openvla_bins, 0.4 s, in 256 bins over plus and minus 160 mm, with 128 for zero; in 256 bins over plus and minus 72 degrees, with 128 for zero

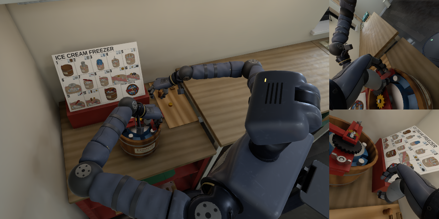R -40 -72 1168, -21 56 80, -98 -16 -15, 34, tips 15 22 124, 24 71 126, 6 72 125, -10 40 66, -21 39 60. L -56 67 998, -9 48 87, -94 26 -24, 17, tips 15 -32 124, 23 -64 125, 6 -63 125, -10 -43 56, -22 -42 51. Base. Camera 1063, 6 -62 -78

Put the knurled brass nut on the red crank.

167 123 191 124 134 120 91 128 128 128 128 128 128 128 128 128 128 128 128 128 128 128 128 117 114 128 128 128 83 128 134 128 129 124 128 128 124 128 128 129 132 128 130 133 128 128 128
